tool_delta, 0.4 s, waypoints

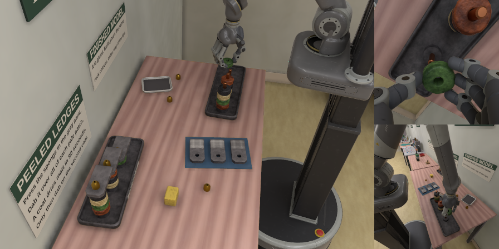R 205 904 1377, 0 100 0, -93 0 -36, 48, tips 0 -34 175, 30 26 176, 0 37 179, -30 25 176. Base. Camera 1027, 1 69 72, 100 -2 0

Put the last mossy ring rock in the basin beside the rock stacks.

R512486512500500501485t500508498i500501500m500487497r500501500 B500500500
